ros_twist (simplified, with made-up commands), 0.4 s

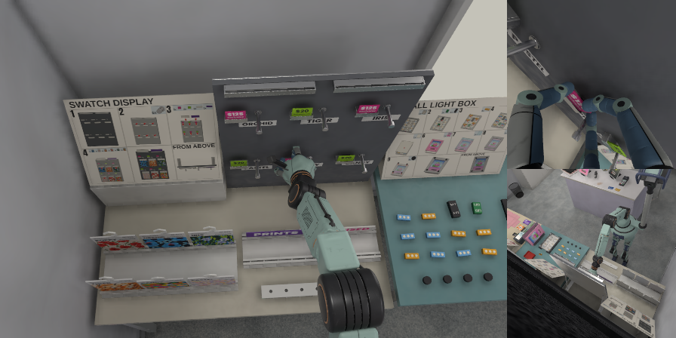R 773 46 269, 79 0 -61, 30 -87 39, 36, tips 0 -38 147, -6 -3 134, -29 17 147. Base. Camera 207 200 1425, 41 -2 -91, -5 -100 0

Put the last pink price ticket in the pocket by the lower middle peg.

twist: {linear: {x: 0.002, y: 0.000, z: -0.002}, angular: {x: 0.02, y: 0.00, z: 0.00}}
gripper: {position: 0.061}
thumb: {thumb_x: 0.000, thumb_y: -0.067, thumb_z: -0.001}
index: {index_x: 0.000, index_y: 0.000, index_z: 0.000}
middle: {middle_x: -0.038, middle_y: 0.031, middle_z: 0.003}
cmd_vel: {linear: {x: 0.000, y: 0.000}, angular: {z: 0.000}}
